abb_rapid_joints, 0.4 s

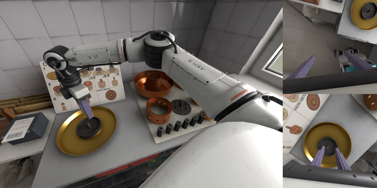R joints 100 14 -102 69 -78 85 -46, 546 -71 980, 1 -1 -100, -99 -16 -1, 42. L joints -12 125 34 121 -52 87 -136, 331 290 1129, 0 0 -100, 0 -100 0, 128. Torso joints 388. Base. Head -40 40. Camera 135 -54 1367, 59 -49 -64, -64 -77 0
T_ROB_R: MoveAbsJ [100.3,14.1,-102.4,69.3,-77.6,84.6,-45.8], vmax, fine, tool0;
T_ROB_R: g_MoveTo 42.1;
T_ROB_L: MoveAbsJ [-12.2,124.9,34.0,121.1,-51.5,86.9,-135.7], vmax, fine, tool0;
T_ROB_L: g_MoveTo 128.0;
Set_torso [388.2];
Set_base [0.0,0.0,0.0];
Set_head [-39.5,39.9];

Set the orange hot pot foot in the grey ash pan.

T_ROB_R: MoveAbsJ [104.2,25.9,-102.9,82.5,-76.7,85.3,-55.3], vmax, fine, tool0;
T_ROB_R: g_MoveTo 42.0;
T_ROB_L: MoveAbsJ [-12.2,125.0,34.1,121.1,-51.5,86.8,-135.6], vmax, fine, tool0;
